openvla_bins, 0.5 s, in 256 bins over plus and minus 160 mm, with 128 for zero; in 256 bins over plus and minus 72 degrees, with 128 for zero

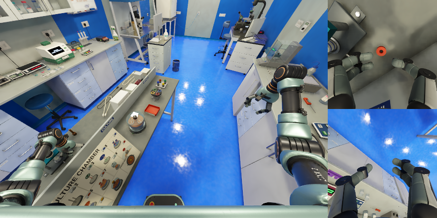R 526 -5 642, 2 60 80, -46 -70 54, 45, tips 0 -31 146, 12 30 147, -12 31 147. L -603 300 758, 1 67 74, 90 -33 29, 37, tips 0 28 129, 12 -26 131, -12 -26 130. Base. Head 0 48. Camera 808, 0 -67 -75

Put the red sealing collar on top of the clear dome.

128 128 128 128 128 128 91 128 128 128 128 128 128 128 128 128 125 147 152 128 128 128 75 128 128 128 128 128 128 128 128 128 128 128 128 128 128
